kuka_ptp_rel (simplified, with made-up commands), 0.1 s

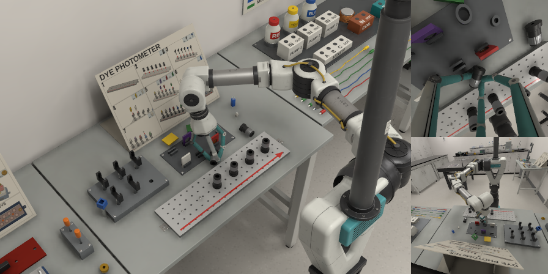R joints 93 21 -93 69 -86 100 19, 563 -64 21, -25 -14 -96, -83 -48 28, 15, tips 0 -26 199, 9 5 197, 0 6 198. Torso joints 269. Base. Camera -278 704 1406, 51 -43 -75, -65 -76 0

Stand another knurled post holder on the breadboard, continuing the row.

PTP_REL {A1 1.04, A2 -0.45, A3 0.42, A4 -0.68, A5 0.59, A6 1.11, A7 -0.21}
GRIP(0.7)
